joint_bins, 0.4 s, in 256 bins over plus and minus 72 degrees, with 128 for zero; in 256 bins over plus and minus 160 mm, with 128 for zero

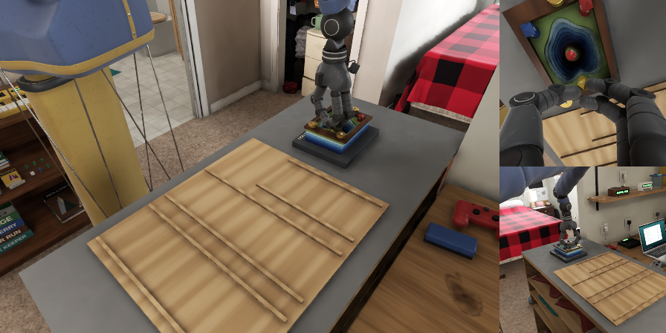R joints 104 5 -125 87 -58 12 -148, 808 71 954, 5 -3 -100, 76 -64 6, 2, tips 0 -15 159, 15 14 162, -15 5 157. Torso joints 808. Camera 953 -728 1438, -35 69 -63, 91 42 -4

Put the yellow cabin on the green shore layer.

127 128 128 127 129 127 128 0 128 128 128 128 128 128 128 128 128 128
